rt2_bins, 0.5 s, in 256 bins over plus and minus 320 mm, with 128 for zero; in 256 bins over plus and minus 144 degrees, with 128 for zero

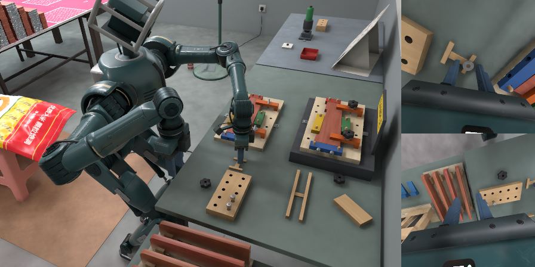R 351 -378 990, 1 1 -100, 10 99 1, 34. L 472 -72 803, 0 0 -100, -22 98 0, 36. Base. Camera 643 -985 1605, -27 75 -60, 95 31 -3

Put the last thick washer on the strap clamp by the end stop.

0 128 128 128 128 128 128 176 128 128 127 128 128 128 254 128 128 128
